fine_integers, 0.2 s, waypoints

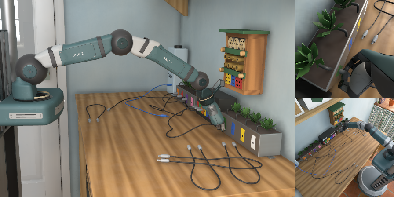R 816 122 33, 40 63 -66, 15 -76 -64, 0, tips 16 38 105, 18 59 108, 7 45 63. Base. Camera 372 -1303 479, 8 97 -22, 100 -8 2
81594,12181,3276,-23615,78,-5693,0,1644,3787,10470,1815,5856,10847,655,4549,6269,0,0,0

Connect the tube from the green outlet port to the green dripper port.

81664,12264,3418,-23584,-49,-5782,0,2186,6082,8842,2452,3371,8854,657,4546,6278,30,0,4
